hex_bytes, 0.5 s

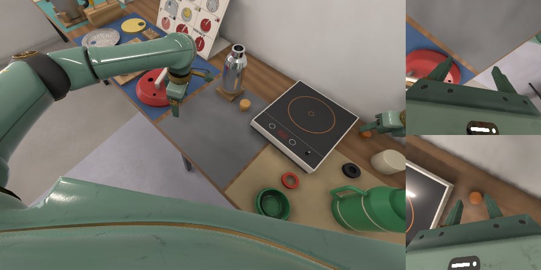R 617 540 312, 4 97 26, 99 0 -13, 50. L -80 481 389, -11 99 2, -24 0 -97, 90. Base. Camera 587, 0 88 47, 100 0 0

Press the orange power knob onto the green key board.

7BB8259027F97FE81B8BB8008008008008008002DB800800800
